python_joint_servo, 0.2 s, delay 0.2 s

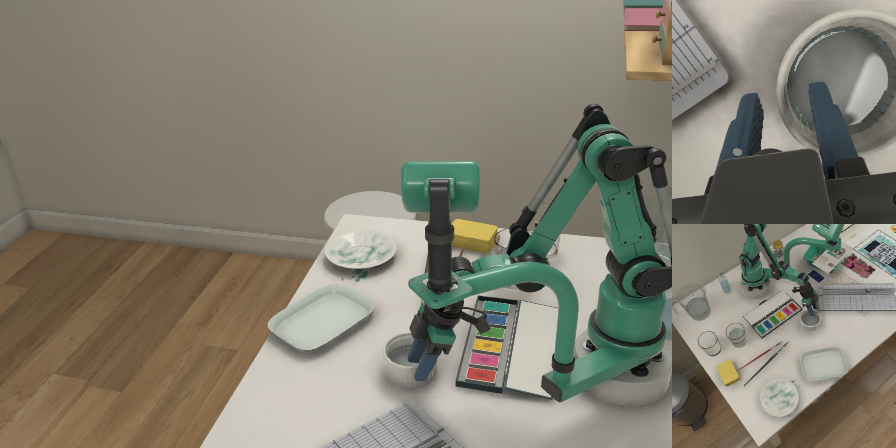R joints -65 19 152 -1 70 -8, 141 287 49, 17 30 -94, 95 -30 7, 30. Camera -607 746 819, 79 -36 -50, -45 -89 -8
arm.servo_j([-1.127, 0.327, 2.655, -0.025, 1.217, -0.143])
arm.gripper.move(0.030)

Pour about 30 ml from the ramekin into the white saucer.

arm.servo_j([-1.128, 0.383, 2.697, -0.024, 1.218, -0.143])
arm.gripper.move(0.000)
